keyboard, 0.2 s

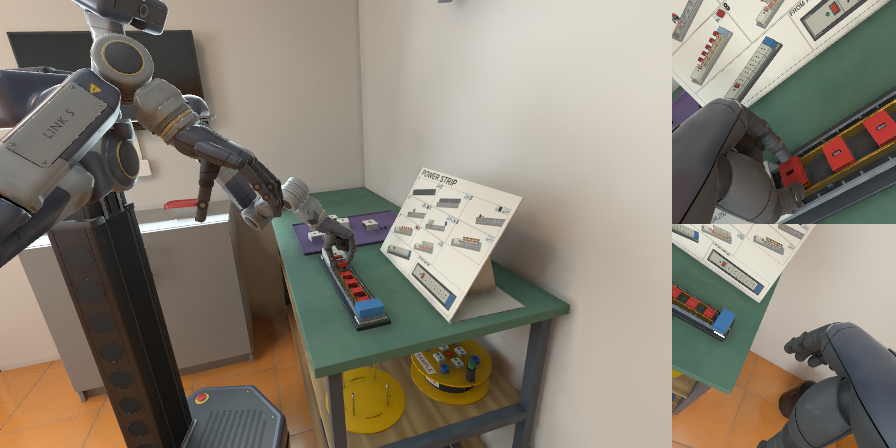R -164 141 503, 0 100 0, 98 0 18, 96, tips 15 -12 123, 21 106 124, 4 106 125, -13 107 122, -28 104 102. L -10 403 847, 1 100 1, -96 1 -28, 12, tips 15 -28 124, 16 -64 125, 7 -45 62, -10 -42 56, -22 -42 50. Base. Camera 454, -2 33 95, 100 6 0

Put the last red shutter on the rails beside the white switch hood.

L> f3 x12
